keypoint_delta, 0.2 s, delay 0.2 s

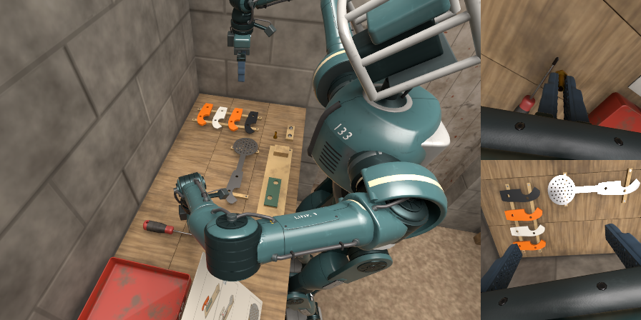R 10 503 851, 0 100 0, -4 0 -100, 110. L -119 792 427, -1 100 -1, 17 -1 -99, 9. Base. Camera 878, 1 75 66, 100 -1 0

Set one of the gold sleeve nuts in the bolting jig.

R500500500 L584504556495500510503500493 B500500500
